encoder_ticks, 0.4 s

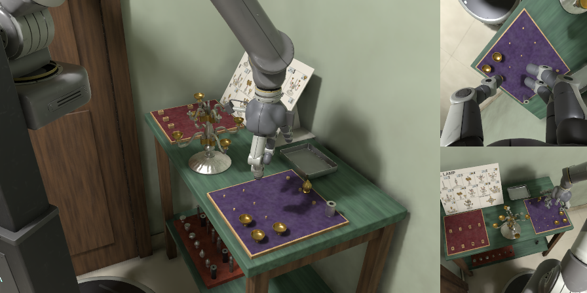R joints 84 46 21 104 -37 42 -61, 269 -499 171, 0 0 -100, 100 5 0, 45, tips 0 -35 176, 30 34 178, 0 33 178, -30 125 157. Torso joints 915. Base. Camera -516 -772 712, 77 38 -51, 44 -90 -1
3005,2566,2291,3227,1624,2526,1358,45,0,-35,176,30,34,178,0,33,178,-30,125,157,915,0,0,2048

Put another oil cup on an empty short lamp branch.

3057,2665,2291,3136,1582,2521,1267,45,0,-36,176,30,34,178,0,33,178,-30,125,156,916,0,0,2048
